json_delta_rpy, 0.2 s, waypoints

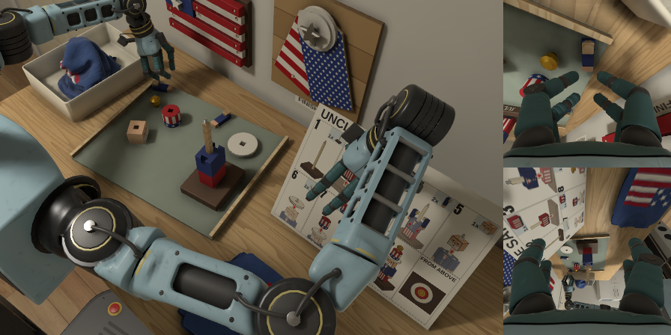R 404 -445 298, 4 38 -93, -100 9 0, 112, tips 19 -66 131, 19 66 131, -19 66 131, -19 -66 131. L 641 182 83, 8 -24 -97, 95 33 0, 23, tips 19 21 129, 19 -19 129, -19 -18 129, -19 18 128. Base. Camera -70 -560 935, 51 32 -80, 53 -85 -1

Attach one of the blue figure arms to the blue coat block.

{"right": {"position": {"x": -0.1, "y": 0.0, "z": 0.0}}, "left": {"position": {"x": 1.1, "y": -0.1, "z": -7.7}, "rotation": {"roll": 0.1, "pitch": 0.0, "yaw": 0.0}, "grip": 0.19, "thumb": {"thumb_x": 0.0, "thumb_y": 3.0, "thumb_z": 2.0}, "index": {"index_x": 0.0, "index_y": -5.0, "index_z": 3.0}, "middle": {"middle_x": 0.0, "middle_y": -5.0, "middle_z": 3.0}, "ring": {"ring_x": 0.0, "ring_y": 6.0, "ring_z": 3.0}}}
